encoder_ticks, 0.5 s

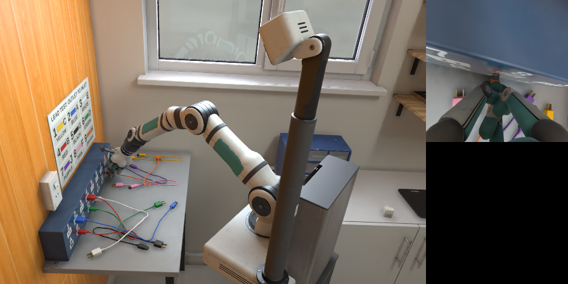R joints 3 54 72 38 26 57, 853 31 48, 54 24 -81, 7 -97 -24, 12, tips 0 24 109, -23 9 81, 2 10 141, 4 -7 129, -17 -8 147. Torso joints 672. Base. Camera -286 824 944, 51 -71 -48, -80 -60 5
2077,2659,2870,2477,2340,2699,12,0,24,109,-23,9,81,2,10,141,4,-7,129,-17,-8,147,672,0,0,2048

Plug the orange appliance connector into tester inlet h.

2075,2663,2864,2480,2338,2700,25,0,28,100,-20,7,94,10,18,139,9,-12,122,-29,-11,146,672,0,0,2048
